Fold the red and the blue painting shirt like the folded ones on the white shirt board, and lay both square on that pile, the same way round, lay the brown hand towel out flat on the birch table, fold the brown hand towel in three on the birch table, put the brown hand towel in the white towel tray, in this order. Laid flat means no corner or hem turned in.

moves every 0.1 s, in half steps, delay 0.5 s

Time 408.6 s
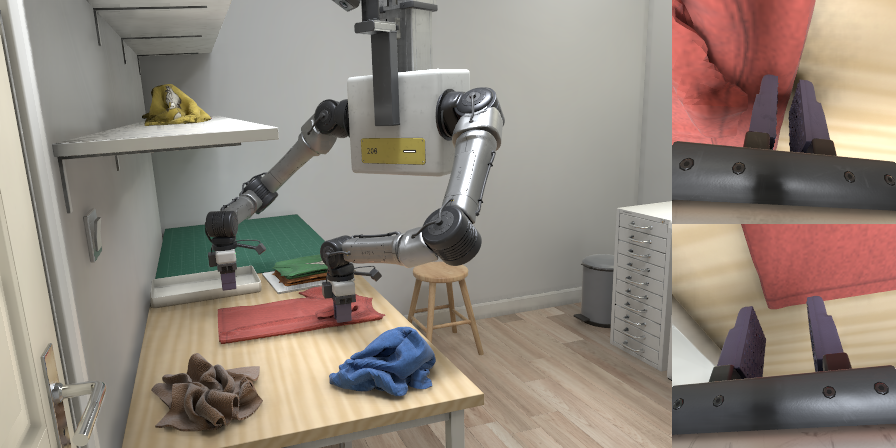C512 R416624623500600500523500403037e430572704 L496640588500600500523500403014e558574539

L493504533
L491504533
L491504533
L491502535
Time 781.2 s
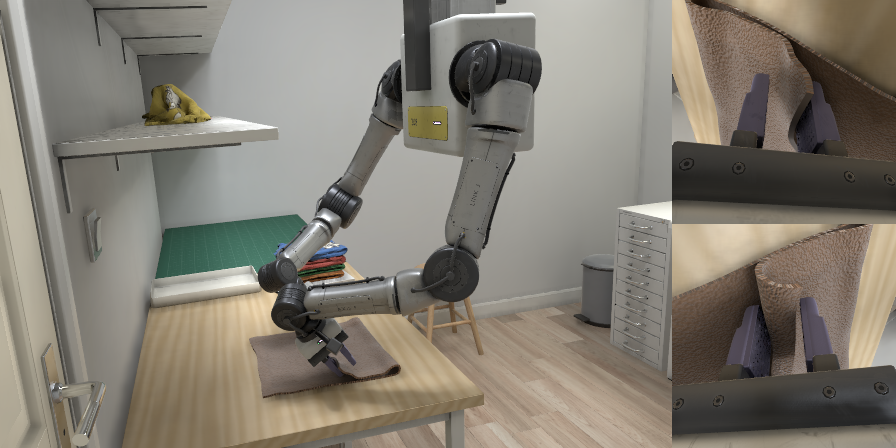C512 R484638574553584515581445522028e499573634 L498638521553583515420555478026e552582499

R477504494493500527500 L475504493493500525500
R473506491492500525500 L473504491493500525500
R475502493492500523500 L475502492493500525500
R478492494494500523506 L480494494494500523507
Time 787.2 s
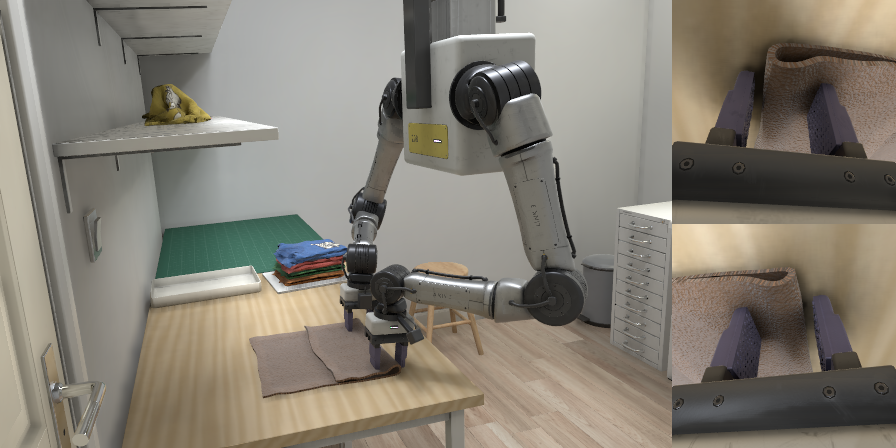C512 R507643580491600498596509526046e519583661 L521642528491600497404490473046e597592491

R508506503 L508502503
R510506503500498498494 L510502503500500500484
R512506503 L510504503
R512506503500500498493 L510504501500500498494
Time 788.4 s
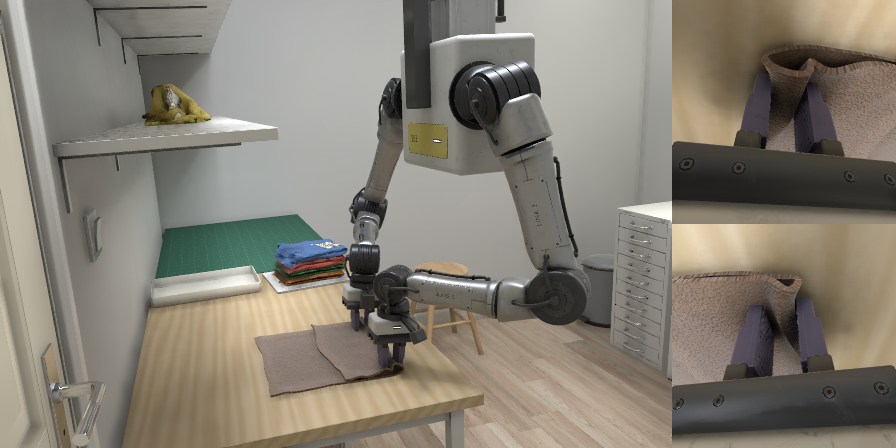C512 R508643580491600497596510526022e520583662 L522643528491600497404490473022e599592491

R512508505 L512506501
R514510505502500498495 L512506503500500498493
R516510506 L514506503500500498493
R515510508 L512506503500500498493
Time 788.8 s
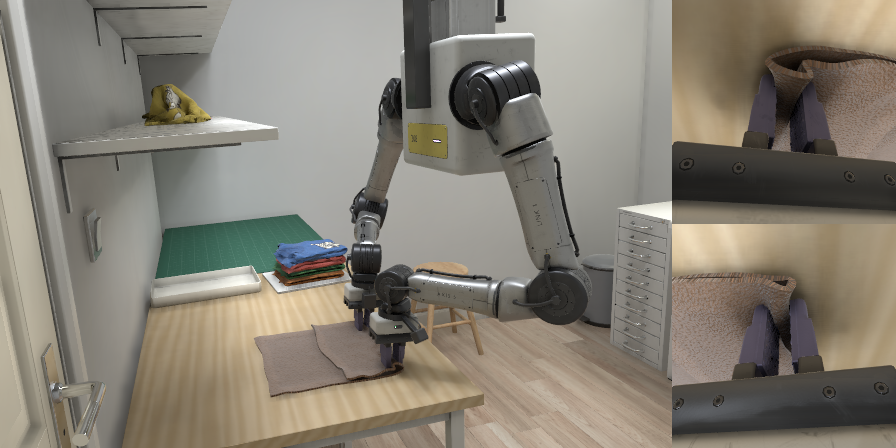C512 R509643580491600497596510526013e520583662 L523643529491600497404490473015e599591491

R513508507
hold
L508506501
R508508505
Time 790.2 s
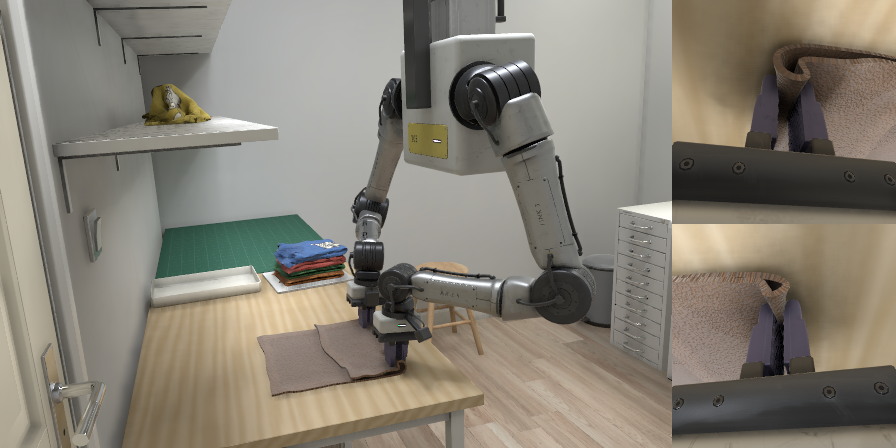C512 R511641581492600497596508526005e521583663 L525642529492600498404491474013e601591491

R482464494503500490500 L482462494501500490500
R477464494503500490500 L477464494501500490500
R473466493503500490500 L473466493503500490500
R471470493503500490500 L471470491503500490500
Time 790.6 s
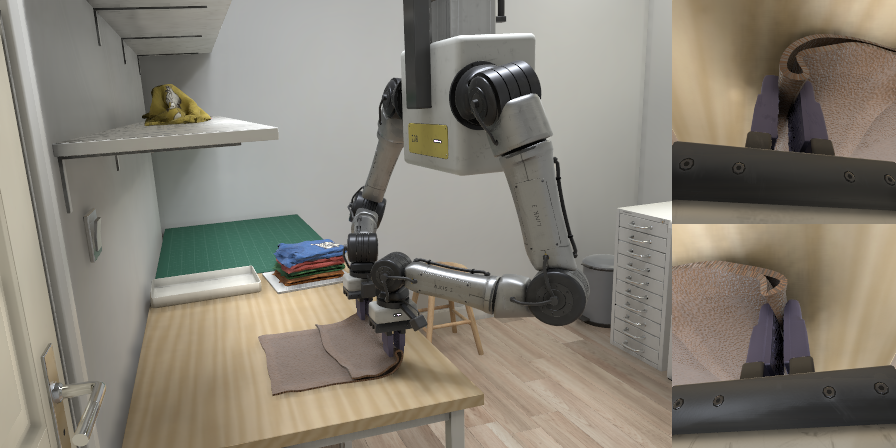C512 R510635581498600499596502527005e518582663 L524635529498600500404498473012e598592491

R471472493503500490500 L471472491503500492500
R467474491503500492500 L469474493503500492500
R465476491503500492500 L467476493503500492500e437494464
R463480490503500490500 L463480490501500492500e422484432
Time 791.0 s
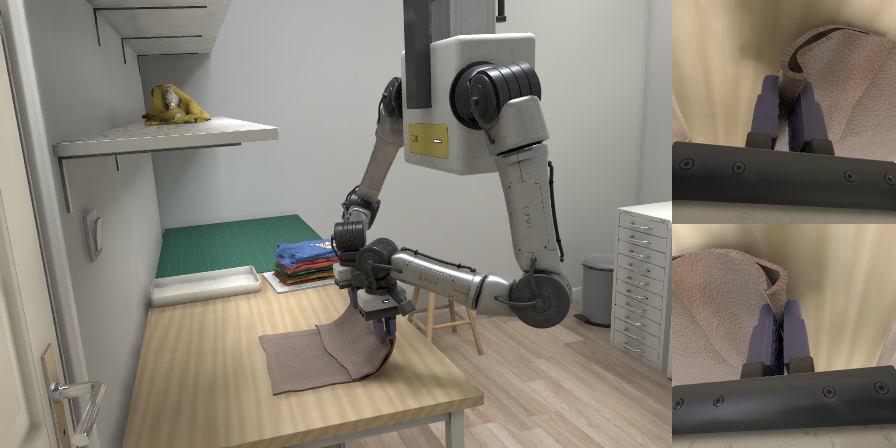C512 R506626580505600501596494527005e514581661 L519627528506600502404506473012e591593492

R461482488503500490500 L461482484501500490500e424478434
R463486488503500492500e463486484 L463484488503500490500e434478453
R463488490503500492500e455478488 L465488493503500492500e443480466
R461490492501500492500e459480486 L461490492503500492500e446482475
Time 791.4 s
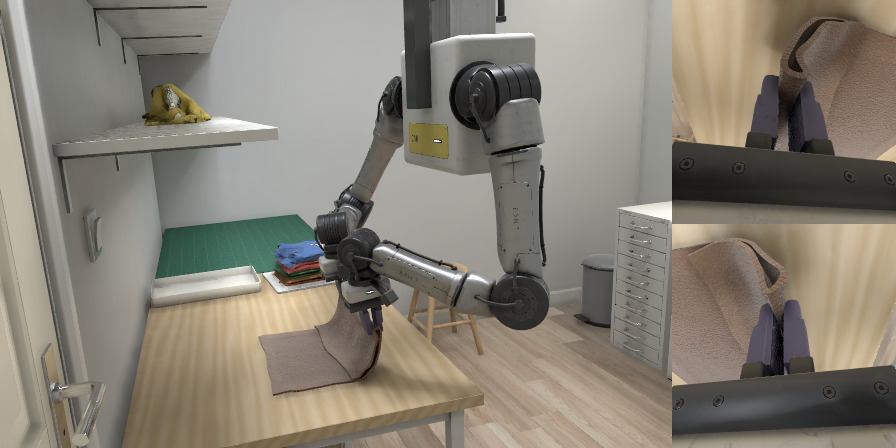C512 R499620578512599503596488527005e508580657 L513620526512599504404513474012e581594493

R459492490501500492500e459478486 L459492488503500492500e450482481
R461494488503500492500e457476484 L461494488503500492500e453484487
R459496488503500492500e466480481 L461496490503500492500e453482485
R459500490503500490500 L461500490503500492500e451478483
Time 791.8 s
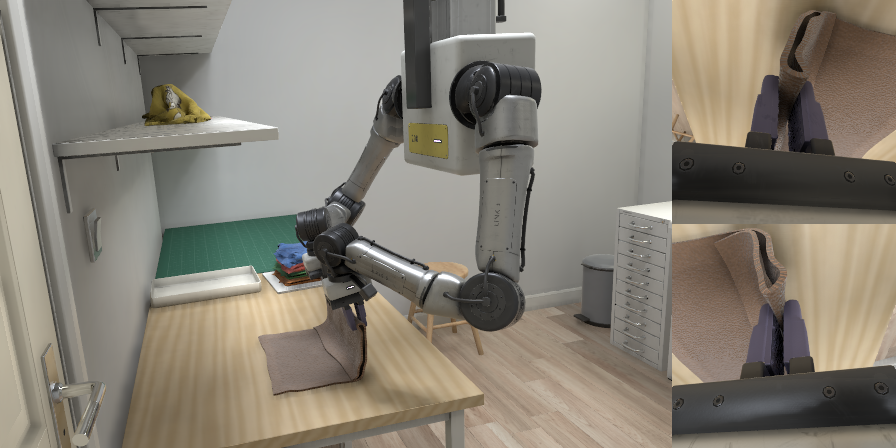C512 R490617576518598505595481526005e501578653 L504616524519598505405519474012e565590481

R459502490503500490500 L459502488503500492500e452474481
R461504490501500492500 L461504488503500492500e451472483
R461508490501500492500 L461506490503500492500e453472485
R461510490503500492500 L461508490503500492500e453472487
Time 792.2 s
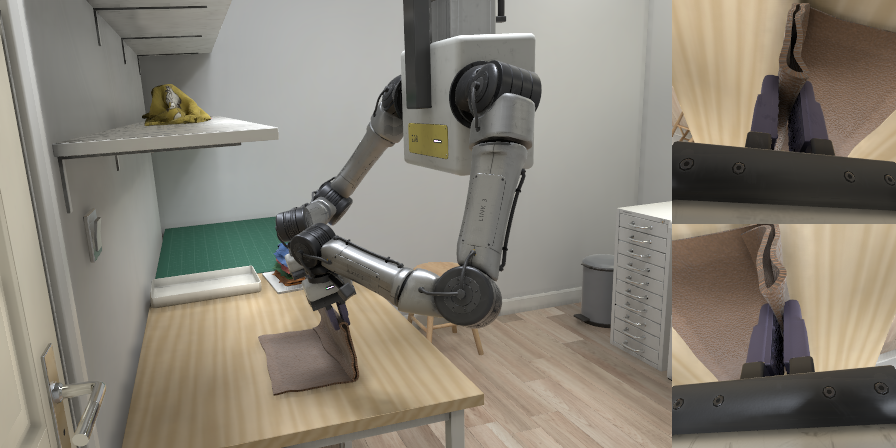C512 R481615573524597507593475526005e491573650 L496615522525597507407526474012e554586476

R461510490503500492500 L461510490503500492500e455470490
R461512490503500492500 L463514488501500492500e456470494
R463518490503500492500 L463518490501500492500e458472498
R465522491503500492500 L465520493503500492500e460474502
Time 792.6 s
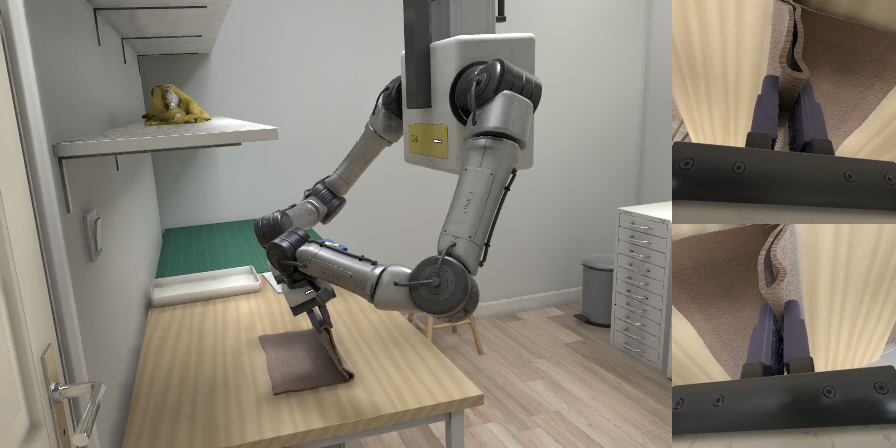C512 R472616571531595508591468526005e487571645 L487615519531595509409532475012e543581473

R467522491503500492500 L467522491503500492500e465480511
R469526491503500490500 L469526491503500492500
R471530493503500490500 L471528493503500492500
R474532495503500490500 L473530493503500492500
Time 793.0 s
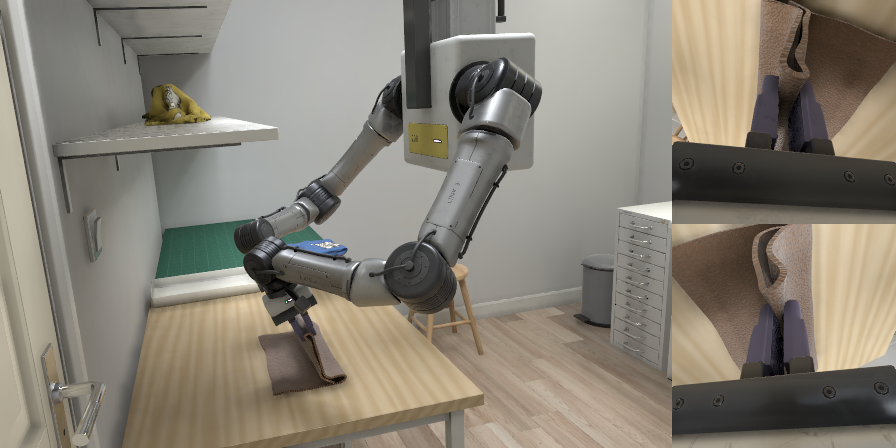C512 R464618569537592510589462525005e483570639 L478618517537592510411538475012e533574471

R477532494503500492500 L477534494503500490500
R480536494503500492500 L480536494503500490500
R484538496503500490500 L484536496501500492500
R490536497503500490500 L490536497501500492500
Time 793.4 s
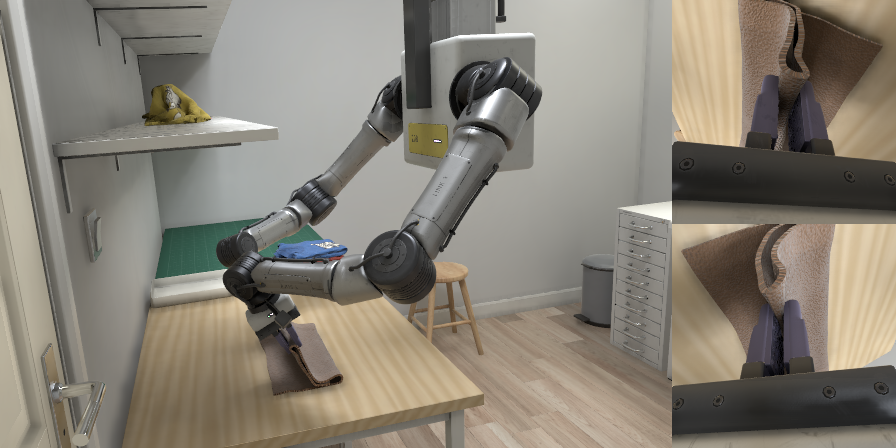C512 R456624567543589512586455524005e480568630 L471624515543589512414545476012e524570473

R492532497503500492500 L492532499503500492500
R496526500503500494500 L494526499503500494500
R498520500 L498520500500500496500
R498510500500500498500 L500510500
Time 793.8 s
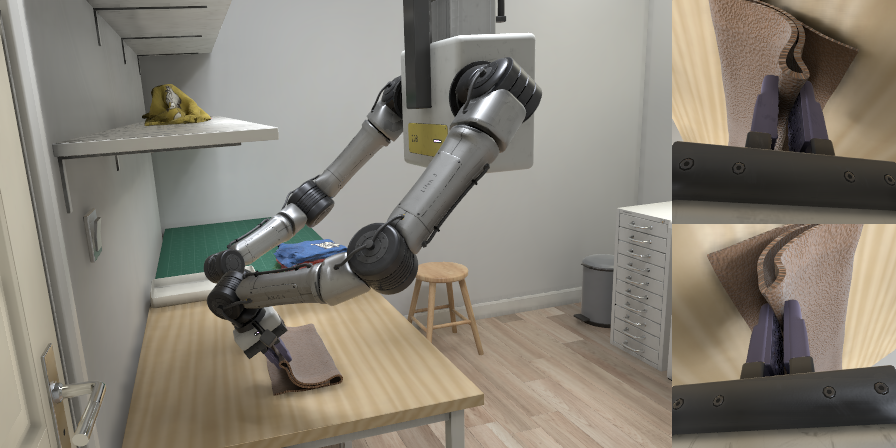C512 R451632566549586514583449523005e479567621 L466631514550586514417552478012e518568481

hold
hold
hold
hold
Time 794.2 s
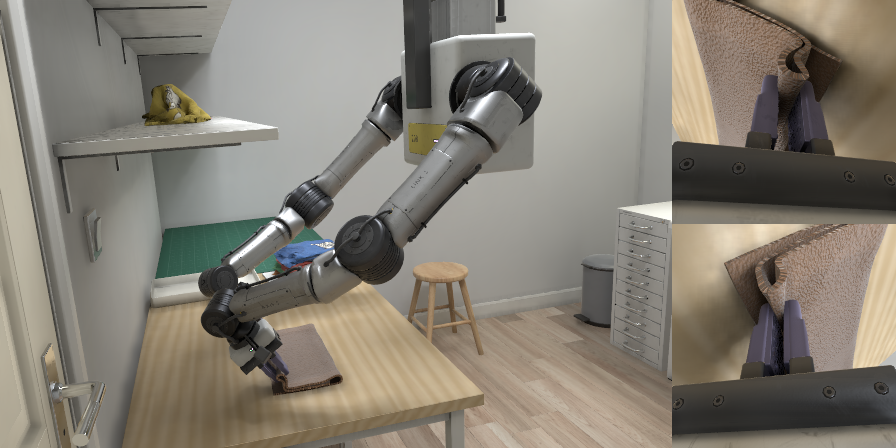C512 R450638566554583515580444522005e478566611 L465638514554583515420556478012e513566489

hold
R502502500
R502502500500500500510 L500500500500500500505
R502500500500500500504
R500498500500500500512 L500500500500500500510
L500498500500500500503
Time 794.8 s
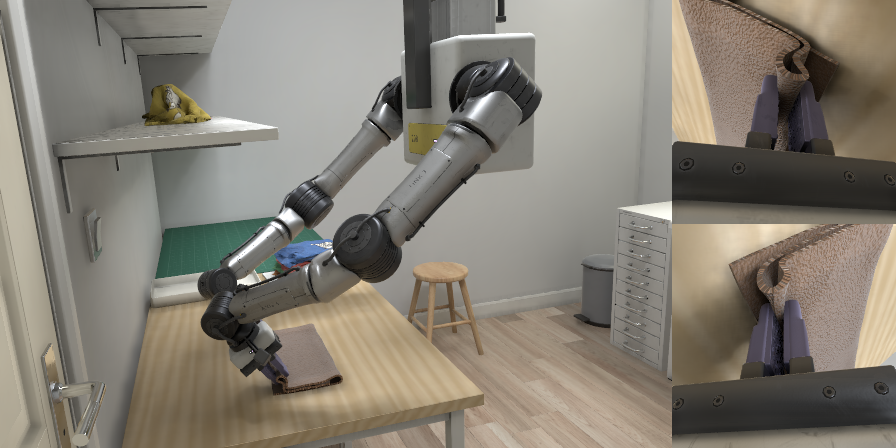C512 R450639565555582515579443522005e478566609 L465638514555582515420557478012e512566491

R498498500500500500518 L498498500500500500503
R498496500 L498498500
R498496500 L498498500
hold
hold
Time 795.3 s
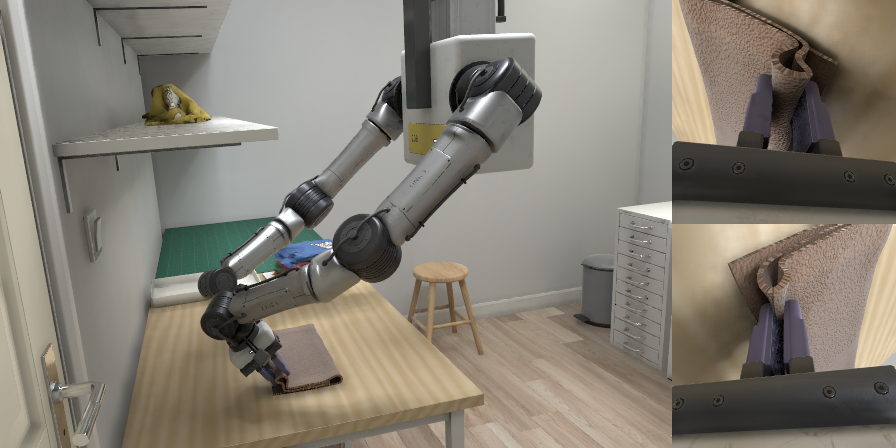C512 R450639565554583515580444522008e478566610 L465638514555582515421557478023e512566491

hold
hold
hold
R498498500500500504500 L498498500500500504500
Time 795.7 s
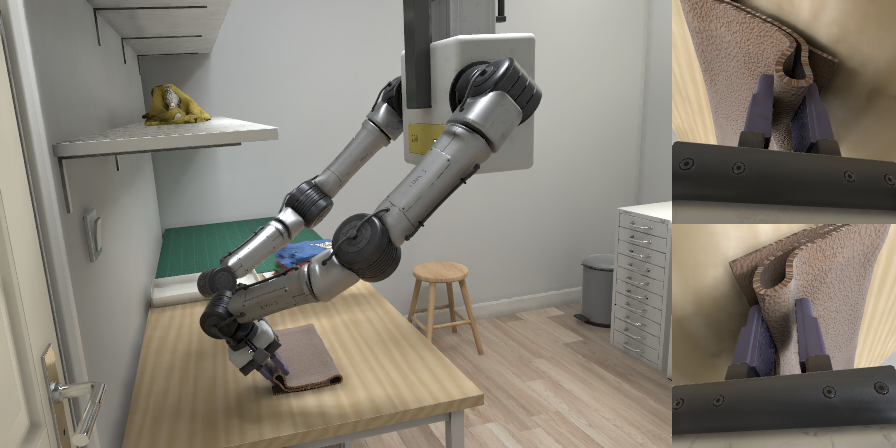C512 R449638565554583515580444522026e478566610 L464638514555582515421557478023e511565491

R496498498497500508503 L496498500497500510504
R492498497497500514500 L494498497495500514500
R490498497496500520506 L490498497494500518506
R484498496494500523500 L486498497494500523500
R482498496492500523500 L484498496493500525500
R477498494492500525500 L477500494493500525500
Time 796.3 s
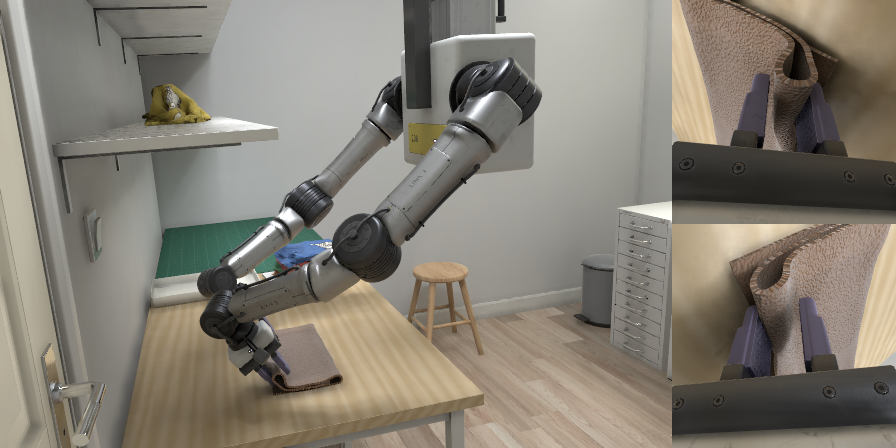C512 R449638565553583515580445522026e478566610 L464638514554583515420556478026e512566490

R471498491493500525500 L469498491493500525500
R471498491493500525500 L471498491493500525500
R477494492492500525505 L477494494493500525506
R488478497494500523500 L486478497494500523500
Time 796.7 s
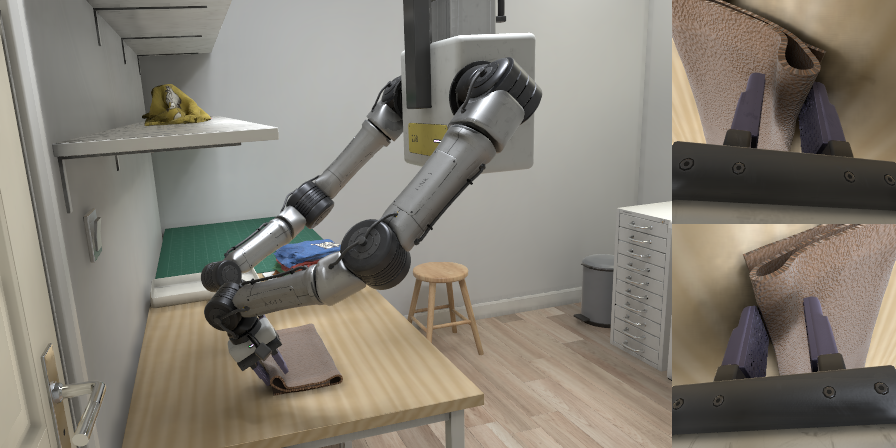C512 R447637565541590512587457524032e479567617 L462637513542590511413543476032e516568485

R494460501496500520507 L496460500494500522508
R500458500494500516500 L502458502494500516500
R510466501495500512500 L508466505497500512510
R526476503497500510500 L519474516499500510500
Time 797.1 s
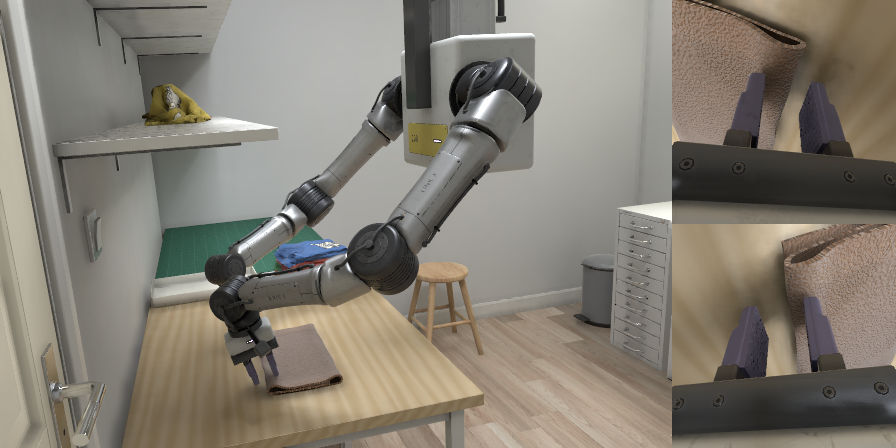C512 R441637563523597507594476526032e479567621 L456637511523597506406524474032e518568480

R538480504499500508505 L532480525497500508500
R548482505499500506500e509504535 L541484532497500506500
R552486507497500506500 L543486536499500506504e521510488
R554490507497500506500 L543490536499500506500
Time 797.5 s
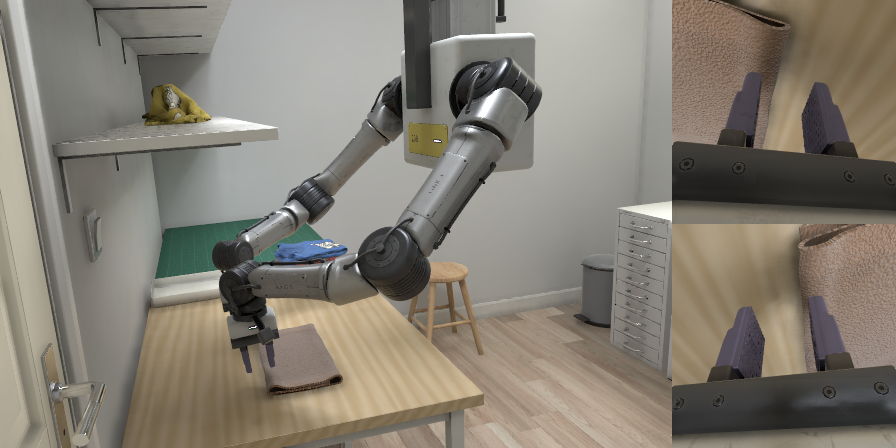C512 R439630563508600502596492527039e479567629 L454630511507600502404508474040e522569474

R552494505497500506500 L541494534497500506500
R548498505499500506500 L539498532497500506500
R544500506499500506504 L535500530499500506500
R544502504497500506500 L535502530499500506500
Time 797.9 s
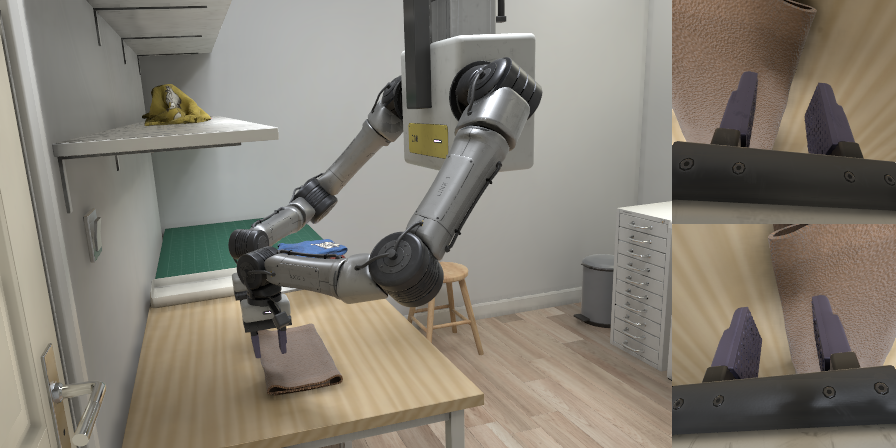C512 R447625563501600501596499527044e481568636 L461625516501600500404501474042e527571470

R544502504497500506500 L537502530497500506503
R544504506499500506500 L537504530497500506500
R544506504499500506500 L535506530499500506500
R542508504498500504500 L534508527500500504500
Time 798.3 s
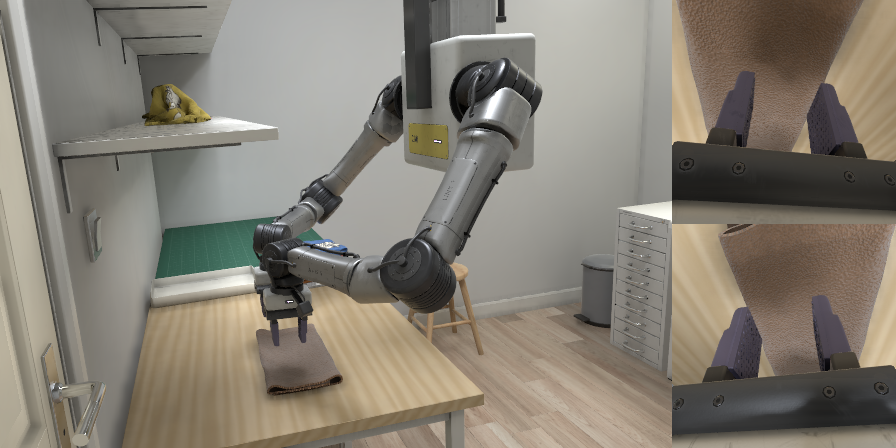C512 R458623565496600499596504527044e485570643 L470623524496600499404495474046e532573469

R538508504498500504500 L530508523498500504500
R528506505500500504500 L522508520498500504500
R518506502500500504500 L517506514
R510504501 L507502507500500502500
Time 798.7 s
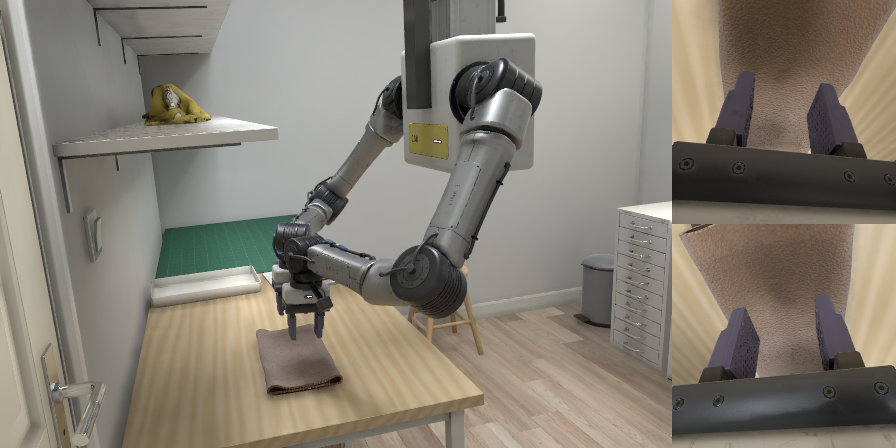C512 R468624566491600498596509526048e489573647 L478624530491600497404490474046e536576470

hold
hold
hold
hold
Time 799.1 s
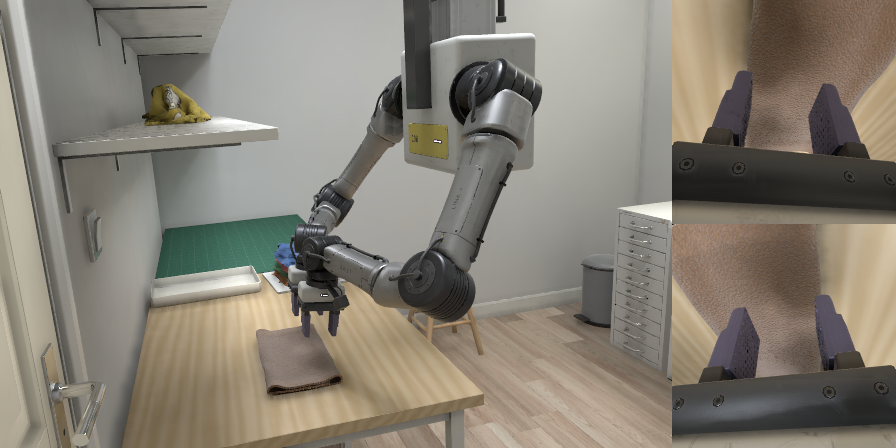C512 R476625567487599497596513526048e493575649 L484625535487599496404487474049e540579472

hold
hold
hold
hold
hold
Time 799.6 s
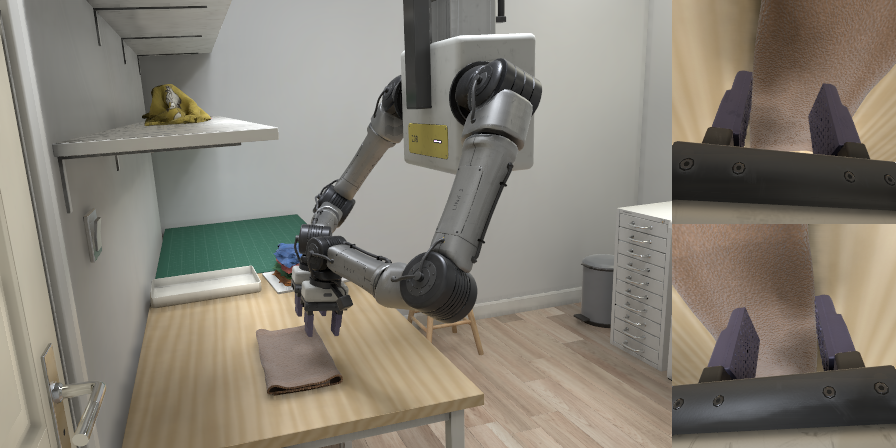C512 R477626567487599497596514526048e494575649 L485626536487599496405486474049e540579472

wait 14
R500506500 L500506500
R500518500e500516500 L500518500e500516498
R500532500e498534500 L502532500e500534498
R500538500e498542500 L502540500e500542498
R500534500e500536500 L500534500e500536500
R500522500e500522500 L498520500e500522500
hold
R500500500
